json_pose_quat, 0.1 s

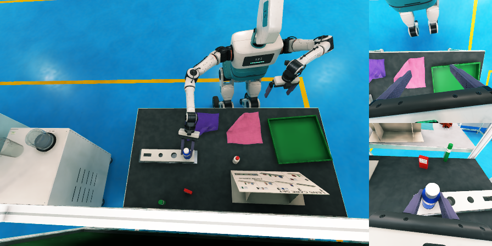R 716 -570 111, 65 -22 -72, -32 -95 0, 50. L 439 48 269, 0 0 -100, 0 100 0, 128. Base. Camera 1066 -516 1375, -41 -3 -91, 9 99 -8
{"right": {"position": [0.716, -0.570, 0.111], "rotation": [0.059, 0.916, -0.151, 0.367], "gripper": 0.050}, "left": {"position": [0.439, 0.048, 0.269], "rotation": [0.000, -0.001, 1.000, 0.000], "gripper": 0.128}, "base": [0.000, 0.000, 0.000]}

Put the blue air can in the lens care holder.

{"right": {"position": [0.715, -0.569, 0.094], "rotation": [0.060, 0.916, -0.151, 0.367], "gripper": 0.046}, "left": {"position": [0.438, 0.048, 0.270]}}
